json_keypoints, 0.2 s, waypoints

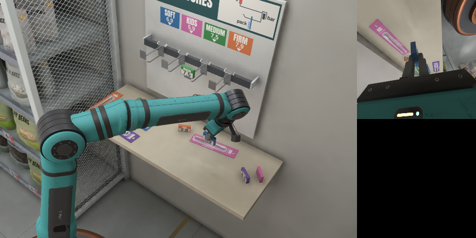R 686 -59 184, -4 39 -92, -99 -17 -3, 11. Camera -11 -777 1111, 46 60 -65, 82 -58 4
{"arm": {"points": [690.8, -105.5, 294.1, 701.2, -56.2, 184.1, 670.6, -61.5, 183.2]}}

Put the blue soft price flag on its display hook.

{"arm": {"points": [646.7, -57.7, 338.0, 655.0, -8.5, 228.0, 626.9, -13.7, 227.2]}}
